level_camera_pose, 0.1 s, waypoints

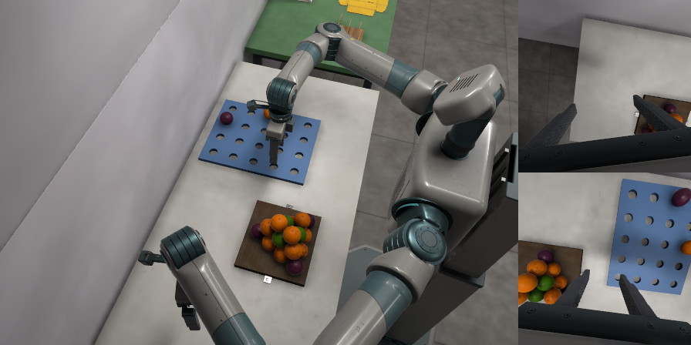R 81 1089 870, 0 100 0, 29 0 96, 67. L -127 1006 357, 0 100 0, -2 0 100, 128. Camera 2079, 2 81 58, 100 -2 0
R520772468500600500529500596067 L468751339500600500498500600128

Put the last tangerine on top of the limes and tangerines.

R520776479500600501529499596067 L468751339501600500499500600128
